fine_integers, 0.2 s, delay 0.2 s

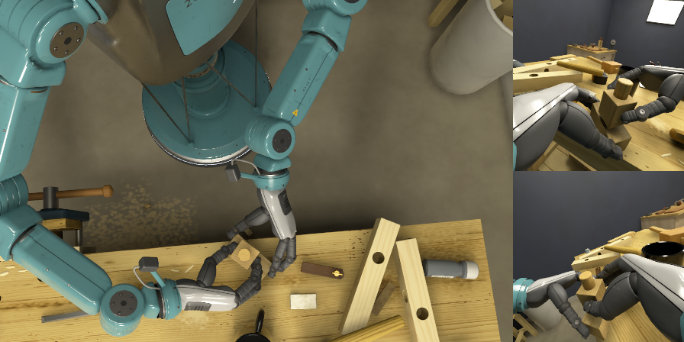R 461 -313 74, -5 85 -53, 100 8 3, 32, tips 16 23 124, 22 69 125, 5 69 125. L 467 -294 29, -1 -79 -61, -100 3 -2, 88, tips 16 3 125, 22 -101 126, 5 -98 126. Camera 466 -285 911, -10 12 -99, 77 64 0
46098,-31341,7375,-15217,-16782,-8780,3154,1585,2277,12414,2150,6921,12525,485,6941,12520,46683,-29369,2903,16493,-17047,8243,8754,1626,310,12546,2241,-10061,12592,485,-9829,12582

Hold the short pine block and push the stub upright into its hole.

46090,-31347,5792,-15267,-16791,-8674,1672,1673,5697,11161,1989,4667,11745,490,5664,12048,46664,-29406,2432,16542,-16985,8101,7235,1610,-1610,12750,1994,-8311,12873,520,-9158,12586
